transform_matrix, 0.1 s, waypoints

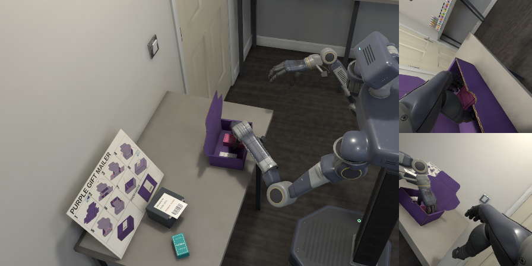R 420 -289 1064, 52 24 -82, 74 35 57, 87, tips 15 -4 124, 21 97 125, 4 98 125, -12 98 122, -28 98 106. L 565 -45 892, 34 2 -94, -7 100 0, 62, tips 15 -8 124, 21 -84 125, 4 -85 125, -12 -85 122, -28 -87 109. Base. Camera 163 1187 2377, 29 -61 -74, -94 -33 -9
right matrix: -0.423 0.745 0.516 0.420 0.906 0.347 0.243 -0.289 0.002 0.571 -0.821 1.064; gripper: 0.087; thumb: 0.015 -0.004 0.124; index: 0.021 0.097 0.125; middle: 0.004 0.098 0.125; ring: -0.012 0.098 0.122; little: -0.028 0.098 0.106
left matrix: -0.938 -0.070 0.339 0.565 -0.067 0.998 0.020 -0.045 -0.340 -0.004 -0.940 0.892; gripper: 0.062; thumb: 0.015 -0.008 0.124; index: 0.021 -0.084 0.125; middle: 0.004 -0.085 0.125; ring: -0.012 -0.085 0.122; little: -0.028 -0.087 0.109
base: 0.000 0.000 0.000

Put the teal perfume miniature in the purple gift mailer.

right matrix: -0.423 0.745 0.516 0.420 0.906 0.347 0.242 -0.289 0.001 0.570 -0.822 1.064; index: 0.021 0.098 0.125; little: -0.028 0.099 0.105
left matrix: -0.938 -0.070 0.339 0.564 -0.067 0.998 0.020 -0.045 -0.340 -0.004 -0.941 0.940; index: 0.021 -0.085 0.125; middle: 0.004 -0.085 0.126; ring: -0.012 -0.086 0.122
